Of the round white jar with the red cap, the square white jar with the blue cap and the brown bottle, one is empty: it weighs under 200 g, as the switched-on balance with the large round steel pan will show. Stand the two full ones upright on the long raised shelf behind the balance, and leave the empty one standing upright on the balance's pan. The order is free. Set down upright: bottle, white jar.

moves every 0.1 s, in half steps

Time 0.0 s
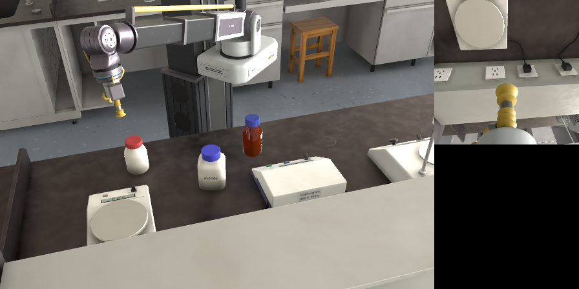C536 R433647491514597482588496547040e436607521

hold
R499502504498498502500
R498508512494498503500
R496518527489494508500
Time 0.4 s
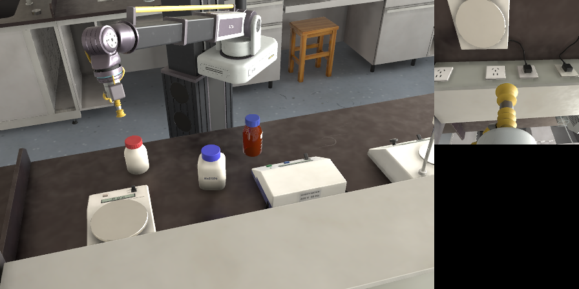C536 R432648492513597480588499548040e436608523

R494528541483490510500
R492538556478486515500
R489546566477484520500
R486552575477482523500
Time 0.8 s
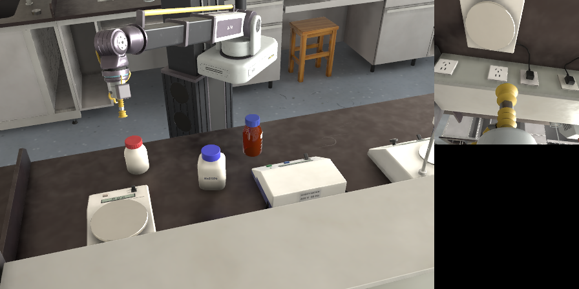C536 R430656504504594466582517555040e438616540

R485556579477482525500
R485558581482480527500
R488558583488480526500
R487556581495480525500
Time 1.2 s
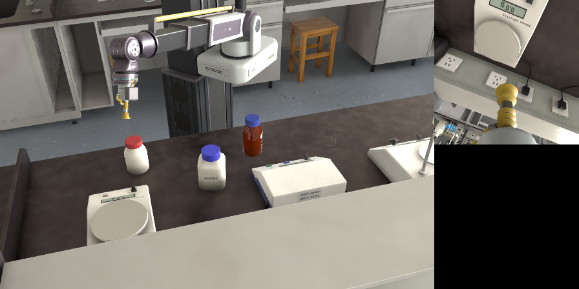C536 R427668521493589455568537563040e442630562

R485556581505480521500
R485558579515478518500
R487560579522478513500
R487560579527480506500
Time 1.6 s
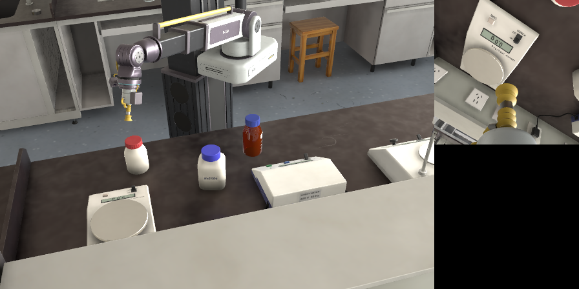C536 R424680538489592463553537577040e443640575

R487558579533480501500
R487560577534480499500
R486560573536482495500
R489556564531484493500
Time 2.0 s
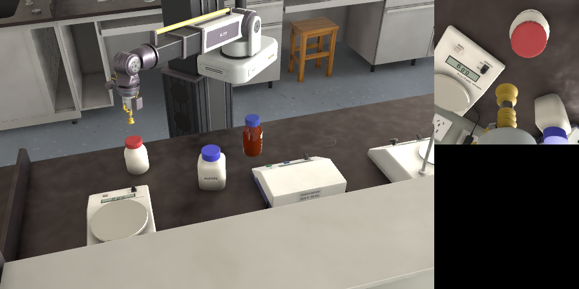C536 R422693553494599485542516589040e439648581

R491550552529486492500
R495538535523490491500
R497528519515494494500
R499516508508496497500
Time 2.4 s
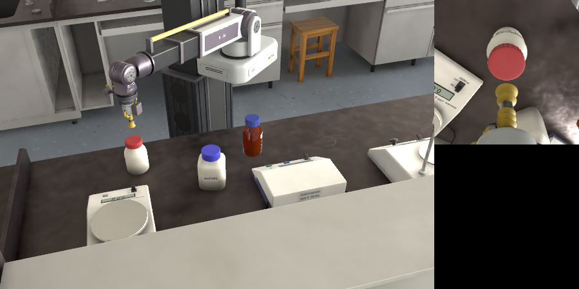C536 R421700560499600499536501593040e435654581

R501508504
hold
hold
hold
R498510498
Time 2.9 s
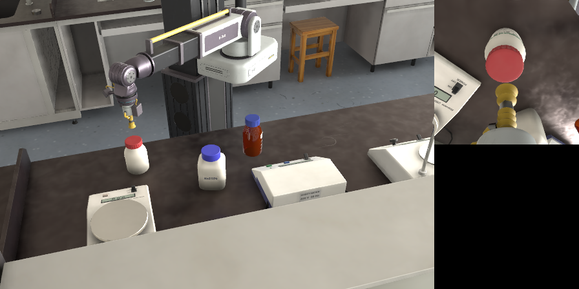C536 R421701560500600499535501594040e435655581

R496522499502500500460
R496540499
R496552499500500500500
R496552499
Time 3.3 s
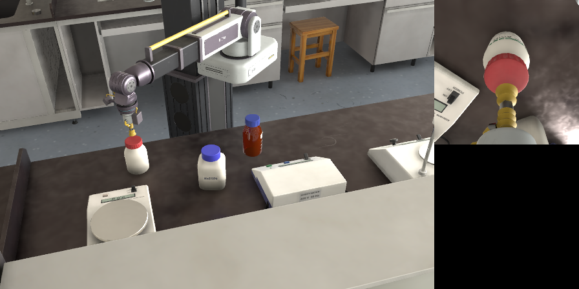C536 R420708560500600500535500594000e434661580

R498542500
R500530500
R500520500
R500510500
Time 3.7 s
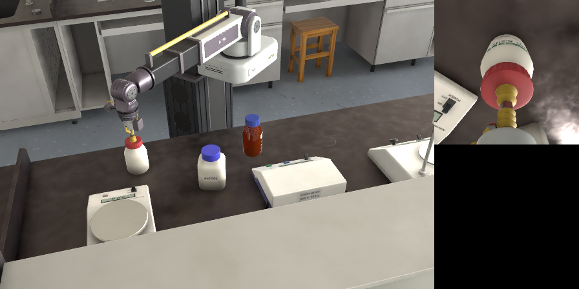C536 R420715560500600500535500594000e433667580

hold
hold
R500500500
R500494500
R500480500
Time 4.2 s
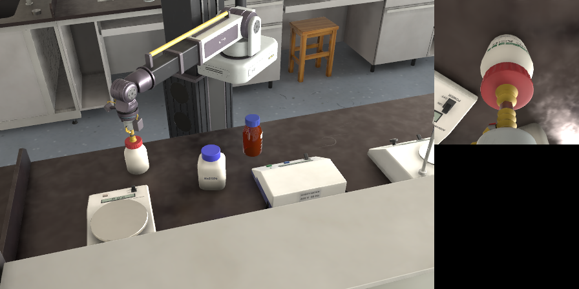C536 R419715559500600500535500594000e434667580

R500466500
R500458500
R500454500
R500460500
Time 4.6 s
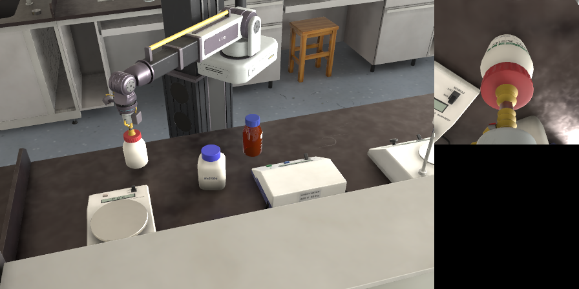C536 R419707559500600500535500594000e433660580

R500474500
R500488500
hold
hold
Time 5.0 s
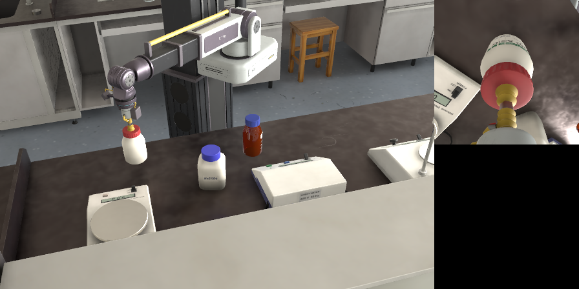C536 R420703560500600500535500594000e433657580

hold
R500488498500498500500
R499476496500496500500
R500458486500492500500
R502446469500488500500
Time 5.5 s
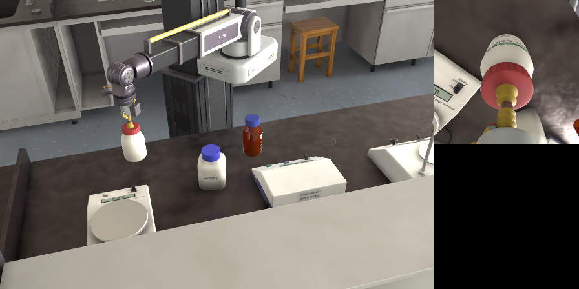C536 R419700559500600500534500594000e433653579

R502440443500484500500
R501442423500480500500
R499452405500478500500
R499464397500478500500
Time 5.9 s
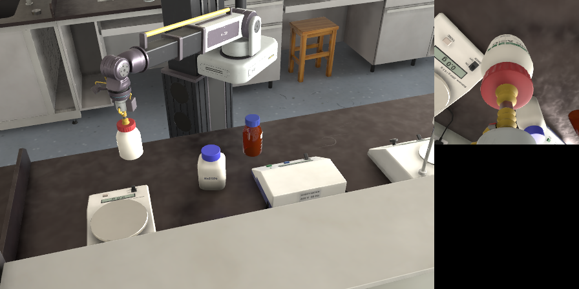C536 R420687544500600500520500598000e433643565

R501476395500476500500
R501482395500474500500
R501486393500474500500
R501490393500474500500
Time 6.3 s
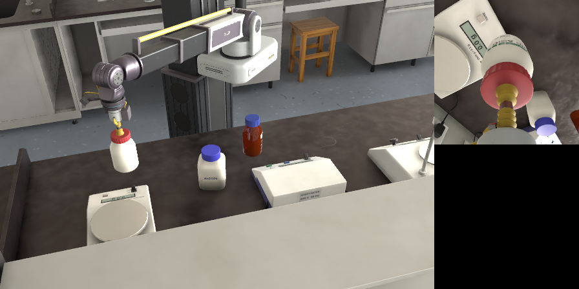C536 R420683522500600500502500600000e431639543

R503492391498474500500
R501496391498476500500
R501500393500478498500
R501506393500480498500
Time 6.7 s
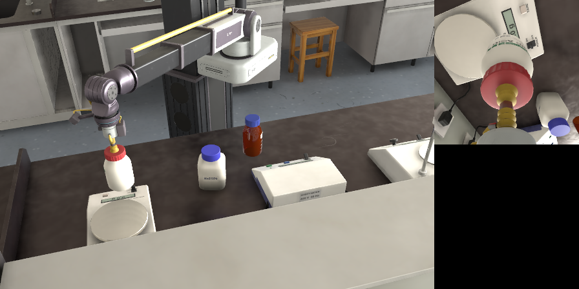C536 R420683499500600500485500599000e430638522

R502516399500482500500
R503526407500486500500
R500536429500490500500
R500542456500494500500
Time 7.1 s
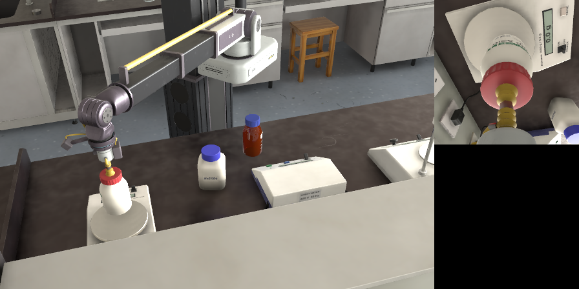C536 R420688480500600500474500597000e430642503

R501538480
R501526494
R500518500
R500514502
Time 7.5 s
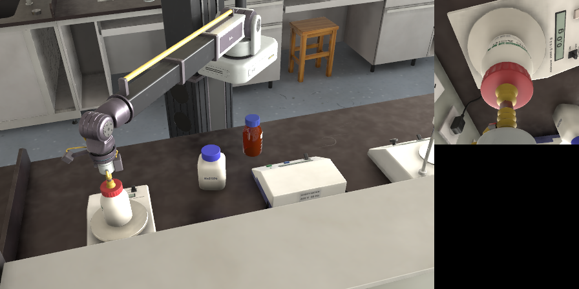C536 R420694477500600500473500596000e430648500

R500508500
hold
R500504500500500500500
hold
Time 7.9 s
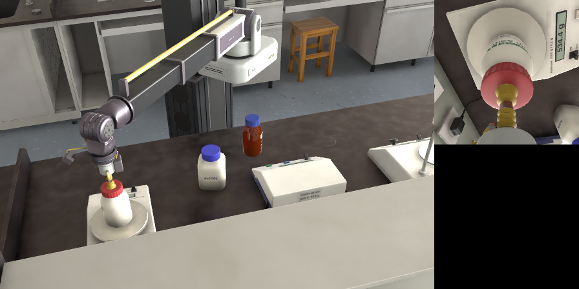C536 R420695477500600500473500596000e430649500

hold
R500506500500500500530
hold
hold
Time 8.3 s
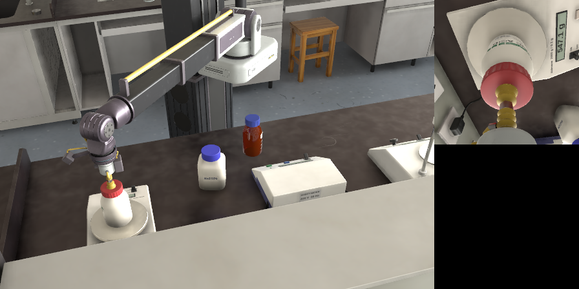C536 R420695477500600500473500596000e430649501

hold
hold
hold
R500496500
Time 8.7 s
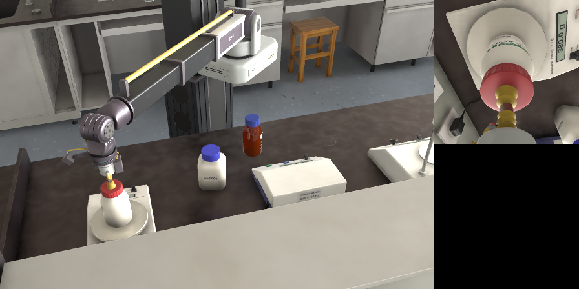C536 R420695477500600500473500596040e430649501

R500488500
R500480500
R500476500
R500480500
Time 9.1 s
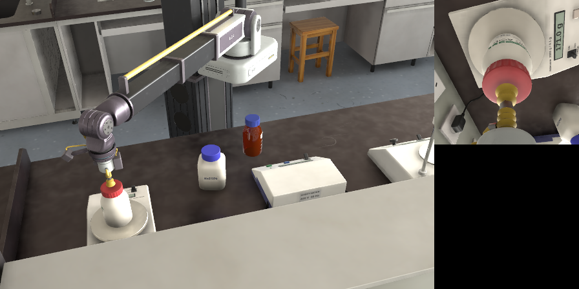C536 R420692477500600500473500596040e430646501

hold
hold
hold
R507492505494500503500
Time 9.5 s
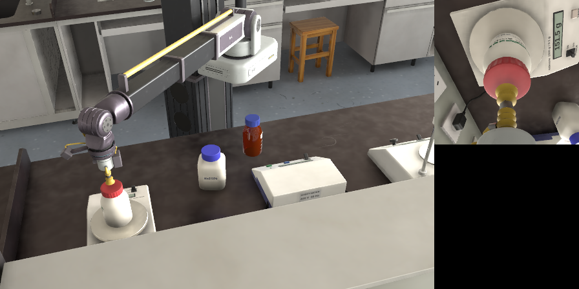C536 R420691477500600500473500596040e430645500

R514486514489500506500
R533484530481500507500
R549488546473500510500
R565494561467500513500
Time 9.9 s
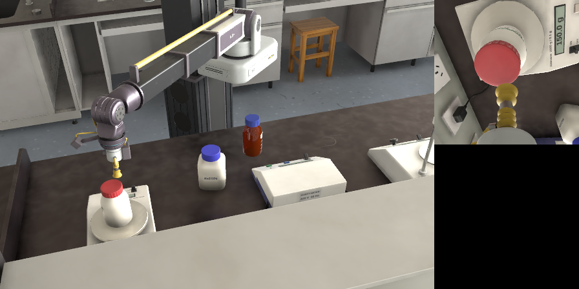C536 R426688483495599487473511596040e438643512

R577498572464500513500
R583502575463500511500
R583502575469500508500
R581506575477498505500
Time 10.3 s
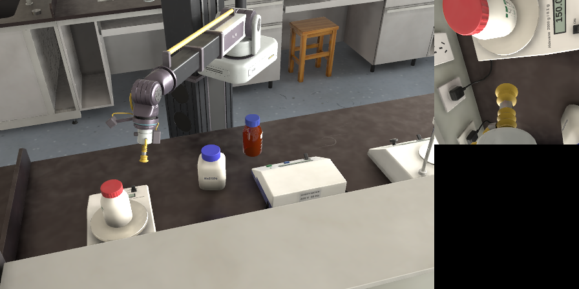C536 R443688498487592463471532590040e457647539

R581508575484498502500
R583508575496500499500
R583508575507500495500
R583510573519498491500
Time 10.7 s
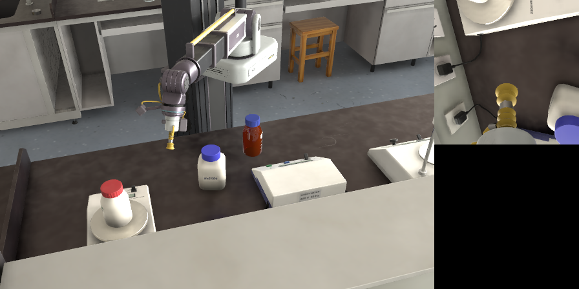C536 R460690514487590459471536589040e473649557

R581512575527498488500
R581514573533500487500
R579516574537500489500
R570518563537500491500
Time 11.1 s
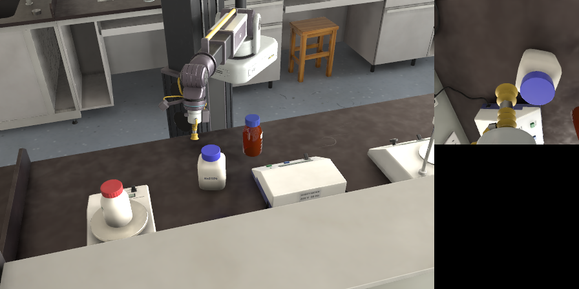C536 R477693529495598480472518594040e485649563

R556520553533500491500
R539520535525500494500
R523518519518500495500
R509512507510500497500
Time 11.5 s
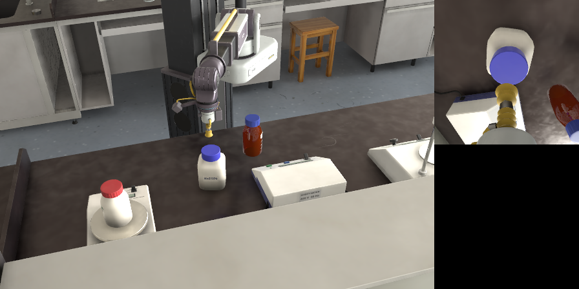C536 R486697537499600498473502596040e490651562

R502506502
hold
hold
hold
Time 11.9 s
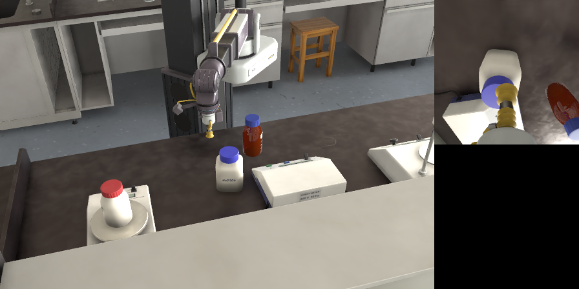C536 R486697537500600500473500596040e490652562

hold
R510504499
R521510495
R539518490
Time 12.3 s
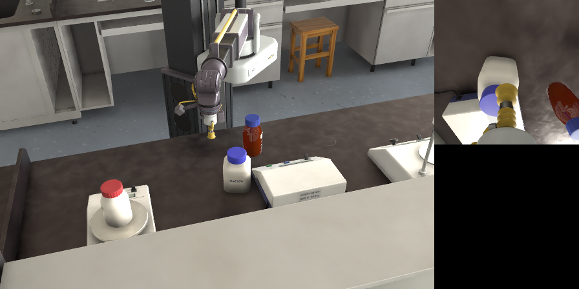C536 R488698537500600500473500596040e492653561

R551526489500500500460
R559536488
R557544488
R539542490
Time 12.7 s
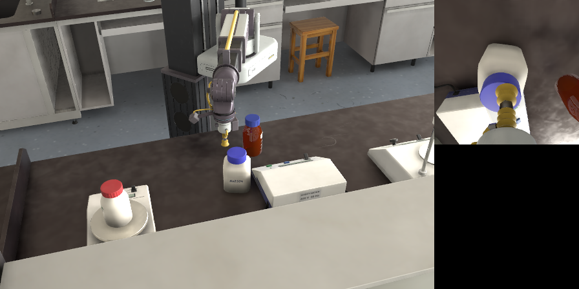C536 R499705534500600500473500596000e502659559

R520536495
R506528499
R502520500
R500510500
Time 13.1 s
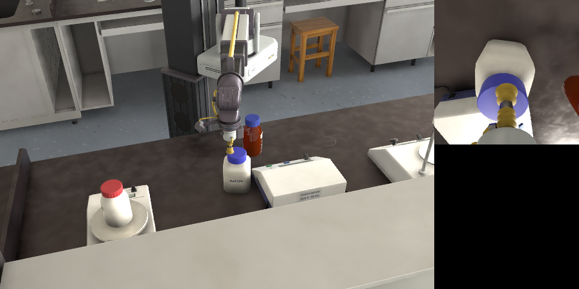C536 R502711534500600500473500596000e504664559

hold
hold
R500502500
R500494500
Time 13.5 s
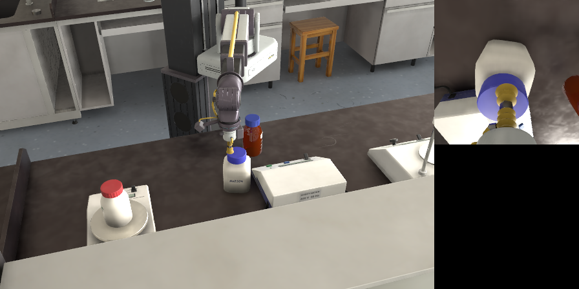C536 R502711534500600500473500596000e504664559

R500480500
R500466500
R500456500
R500450500
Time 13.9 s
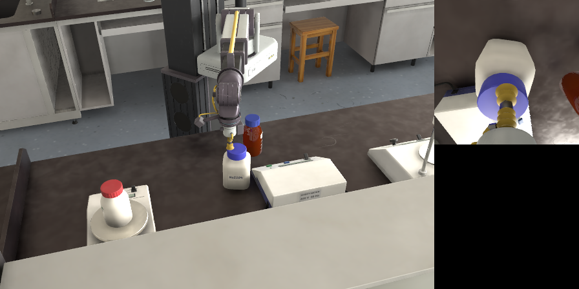C536 R502706533500600500473500596000e504659559

R500456500
R500468500
hold
R500494500
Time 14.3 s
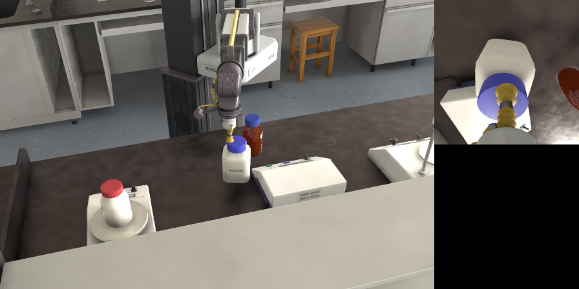C536 R502700533500600500473500596000e504654558

hold
hold
R500484500
R502470498
R502448488
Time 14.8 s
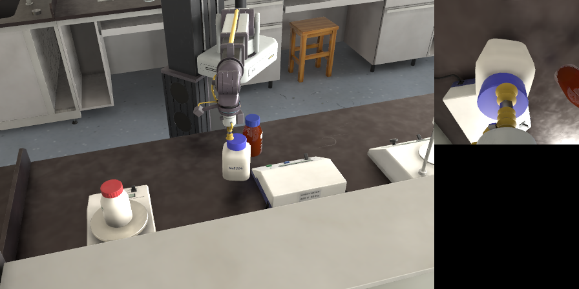C536 R502697533500600500473500596000e504652558

R503432475
R505420453
R507414436
R509418420
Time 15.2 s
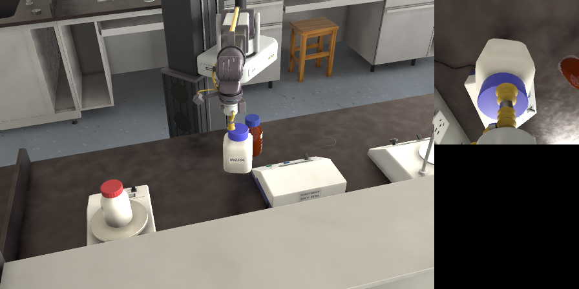C536 R503680522500600500473500596000e505639549

R509426410
R510436404
R512442401
R516446399
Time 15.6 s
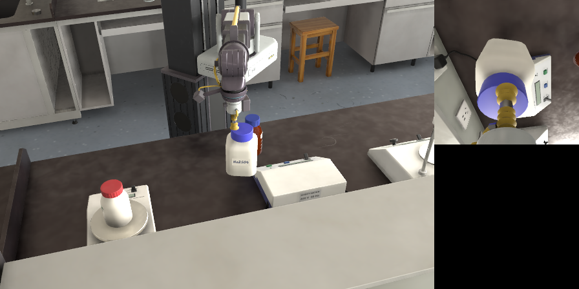C536 R505667502500600500473500596000e506626529

R518448398
R521454396
R526456397
R534460398
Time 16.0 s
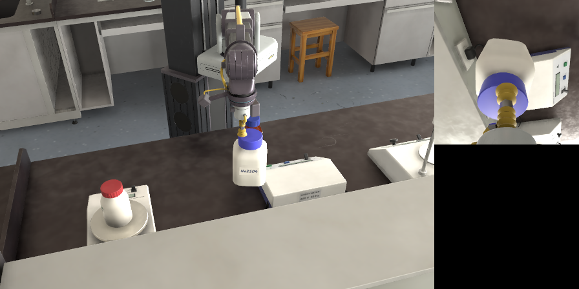C536 R509660483500600500473500596000e510618508

R540464397
R546468398
R548472400
R553476402
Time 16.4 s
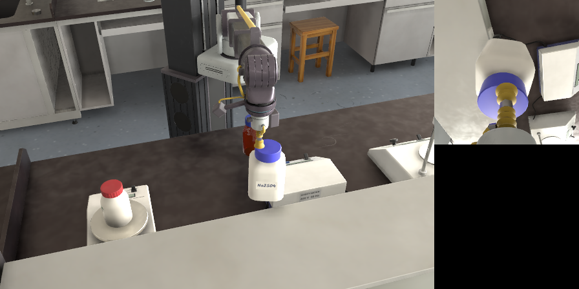C536 R520653459500600500473500596000e518611486

R555484401
R553496404
R550508410
R539526432
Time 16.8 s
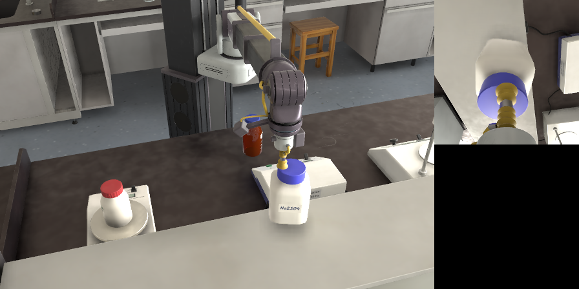C536 R531654440500600500473500596000e528610466

R524538456
R511536480
R505528493
R502520500
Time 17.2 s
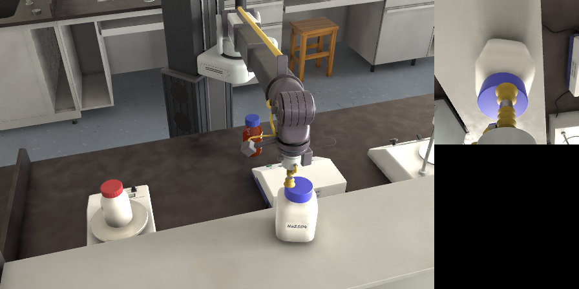C536 R533662435500600500473500596000e531618460

R500512502
R500506502
hold
hold
R500508500500500502530
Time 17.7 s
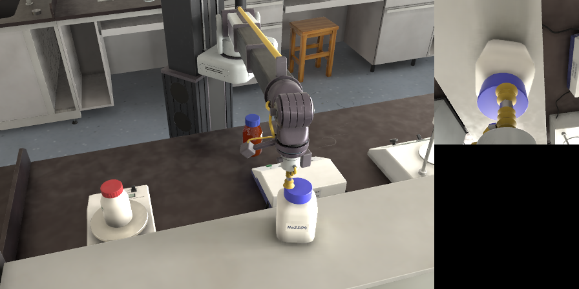C536 R533662436500600500473500596000e531619460

hold
hold
hold
R500502502500500500500
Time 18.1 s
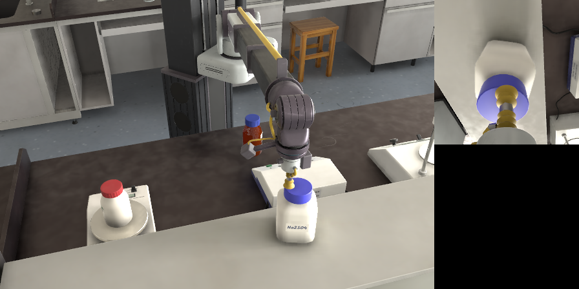C536 R533663436500600500473500596040e531620460

hold
R500494500498500500500
R500484500494500499500
R501472506488500498500
